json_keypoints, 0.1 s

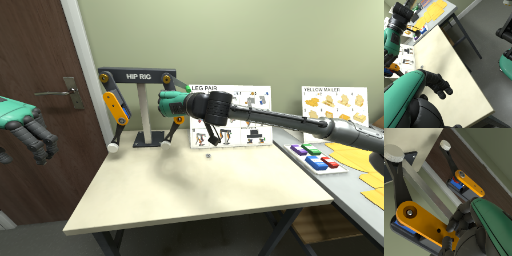R 681 -29 253, 100 -2 0, 2 96 -29, 1, tips 18 35 106, 19 58 107, 6 43 74, -10 40 66, -21 39 60. L 479 276 203, 0 -1 -100, 3 100 -1, 52, tips 15 -13 124, 24 -80 125, 6 -80 125, -10 -40 66, -22 -39 60. Base. Camera 213 -15 405, 86 -16 -48, -16 -99 4
{"right": {"points": [560.9, -26.0, 252.7, 680.7, -38.6, 256.0, 681.1, -18.5, 250.0], "thumb": [17.7, 34.6, 106.1], "index": [18.8, 58.0, 107.4], "middle": [6.1, 43.5, 74.5], "ring": [-9.6, 40.0, 66.5], "little": [-21.4, 39.1, 60.0]}, "left": {"points": [478.3, 277.2, 322.8, 479.7, 312.4, 202.5, 477.7, 240.1, 203.1], "thumb": [14.7, -12.9, 124.0], "index": [23.7, -80.0, 125.4], "middle": [5.8, -80.5, 125.0], "ring": [-10.1, -40.3, 65.6], "little": [-21.6, -38.7, 59.6]}, "base": [0.0, 0.0, 0.000]}

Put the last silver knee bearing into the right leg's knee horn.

{"right": {"points": [567.1, -24.5, 252.3, 686.9, -37.3, 255.7, 687.4, -16.8, 249.5], "thumb": [17.7, 34.8, 106.1], "index": [18.8, 59.1, 107.5], "middle": [6.0, 43.6, 74.9], "ring": [-9.6, 40.1, 66.7], "little": [-20.7, 39.2, 59.6]}, "left": {"points": [478.3, 277.2, 322.8, 479.7, 312.6, 202.5, 477.7, 239.9, 203.1], "thumb": [14.6, -13.0, 124.1], "index": [23.7, -80.1, 125.4], "middle": [5.8, -80.3, 125.0], "ring": [-10.2, -40.3, 65.2], "little": [-21.3, -38.8, 59.7]}, "base": [0.1, 0.0, 0.000]}
